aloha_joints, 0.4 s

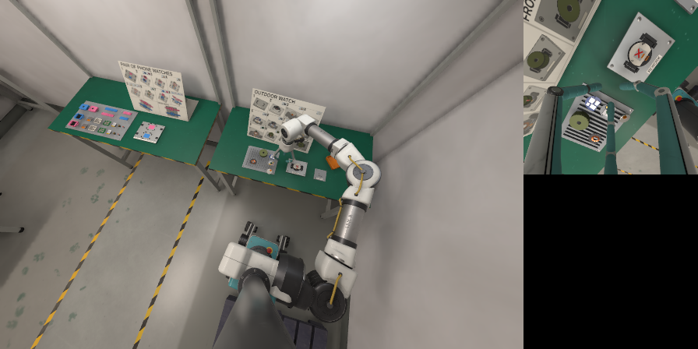R joints 107 8 -117 67 -70 71 46, 617 64 811, 1 0 -100, -99 -12 -1, 40, tips 0 -26 199, 23 13 199, -23 14 199. Torso joints 265. Camera 129 18 1763, 33 13 -93, 35 -94 0
[1.864, 0.146, -2.038, 1.172, -1.228, 1.242, 0.808, 0.23, 0.000, -0.026, 0.199, 0.023, 0.013, 0.199, -0.023, 0.014, 0.199, 0.265]

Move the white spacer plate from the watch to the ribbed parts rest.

[1.885, 0.346, -2.060, 1.335, -1.278, 1.213, 0.778, 0.23, 0.000, -0.026, 0.199, 0.022, 0.013, 0.199, -0.024, 0.014, 0.199, 0.265]
